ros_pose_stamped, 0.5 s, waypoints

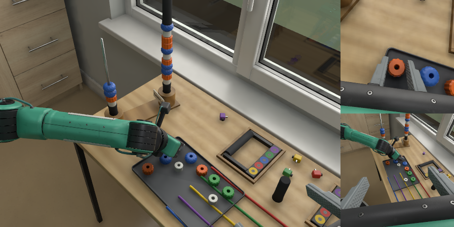R 434 -221 393, 43 79 -44, 90 -40 16, 110. L 672 156 29, 67 2 -74, 3 -100 0, 33. Base. Camera 160 -249 817, 54 45 -71, 65 -76 1
right_pose: {position: {x: 0.4343, y: -0.2206, z: 0.3934}, orientation: {x: -0.688, y: -0.498, z: -0.476, w: 0.230}}
right_gripper: {position: 0.1100}
left_pose: {position: {x: 0.6723, y: 0.1563, z: 0.0292}, orientation: {x: -0.933, y: -0.012, z: -0.361, w: 0.005}}
left_gripper: {position: 0.0332}
base: {forward: 0.0000, left: 0.0000, turn_left: 0.000}

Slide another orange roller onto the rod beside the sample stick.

right_pose: {position: {x: 0.4345, y: -0.2207, z: 0.3933}, orientation: {x: -0.688, y: -0.498, z: -0.475, w: 0.230}}
left_pose: {position: {x: 0.6702, y: 0.1604, z: 0.0625}, orientation: {x: -0.933, y: -0.012, z: -0.360, w: 0.005}}
left_gripper: {position: 0.0000}
